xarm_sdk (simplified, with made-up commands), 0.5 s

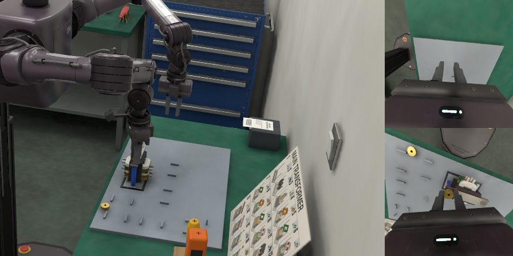R 382 -48 116, 0 0 -100, -42 91 0, 23. L 450 247 146, 0 0 -100, 100 1 0, 24. Base. Camera 618 -1462 975, -5 89 -46, 99 11 12
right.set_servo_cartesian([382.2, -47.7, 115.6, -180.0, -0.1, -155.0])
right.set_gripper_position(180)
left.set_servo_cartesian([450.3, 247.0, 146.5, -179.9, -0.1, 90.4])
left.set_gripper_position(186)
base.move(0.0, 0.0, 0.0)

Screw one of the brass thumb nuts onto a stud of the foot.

right.set_servo_cartesian([381.1, -48.9, 115.1, -179.9, -0.2, -154.5])
right.set_gripper_position(296)
left.set_servo_cartesian([450.3, 246.9, 146.7, -179.9, -0.1, 90.4])
base.move(-0.1, 0.0, 0.0)
